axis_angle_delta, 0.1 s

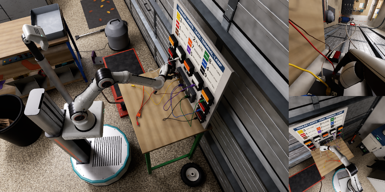R 783 359 181, 82 27 -50, -31 95 0, 0, tips 21 52 176, 24 80 178, 9 64 89, -14 61 79, -31 59 72. Base. Camera 557 -707 1564, -2 53 -85, 100 -5 -5

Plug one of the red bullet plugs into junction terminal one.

position: 0.3 0.1 0.0; rotation: 0.45 -0.81 -0.37 0.2; thumb: 0.3 2.3 -0.8; index: 0.3 -2.5 -1.0; middle: 0.0 0.0 0.1; ring: 0.0 0.0 0.0; little: 0.1 0.0 0.0
base: 0.0 0.0 0.0
